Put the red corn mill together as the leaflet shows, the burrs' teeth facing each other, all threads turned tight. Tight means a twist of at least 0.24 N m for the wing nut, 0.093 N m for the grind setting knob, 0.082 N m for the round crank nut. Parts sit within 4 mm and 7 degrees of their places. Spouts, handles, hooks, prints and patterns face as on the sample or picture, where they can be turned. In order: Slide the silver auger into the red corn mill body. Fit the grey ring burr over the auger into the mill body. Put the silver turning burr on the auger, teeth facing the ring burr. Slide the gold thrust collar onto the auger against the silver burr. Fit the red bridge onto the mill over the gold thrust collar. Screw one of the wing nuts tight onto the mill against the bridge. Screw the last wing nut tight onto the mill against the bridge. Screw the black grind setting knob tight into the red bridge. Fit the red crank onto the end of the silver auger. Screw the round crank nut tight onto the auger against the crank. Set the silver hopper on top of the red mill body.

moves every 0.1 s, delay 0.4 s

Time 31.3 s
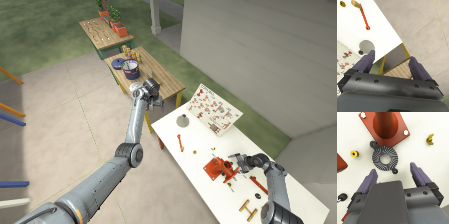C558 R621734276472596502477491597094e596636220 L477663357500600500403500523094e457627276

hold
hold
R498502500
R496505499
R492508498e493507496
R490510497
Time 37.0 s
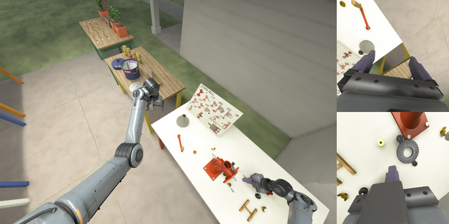C558 R631732253469593518481475595000e599640196 L477663357500600500403500523094e457627276

R499507521492509497540
R500506518493507497540
R499504515494506498529
R499503510496505499500
R500502506498503499500
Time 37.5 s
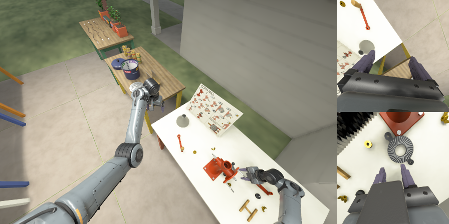C558 R630735263475596510493488599051e598639205 L477663357500600500403500523094e457628276

hold
R500500501
hold
hold
hold
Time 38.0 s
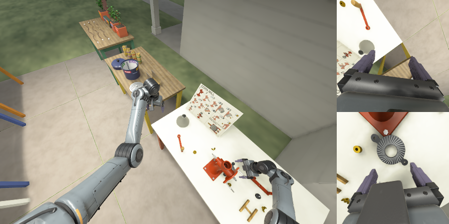C558 R630737270479598503504498600094e598637214 L477663357500600500403500523094e457628276

R497502500
R494505500
R488508500
R484510501
R481513501
R480514501
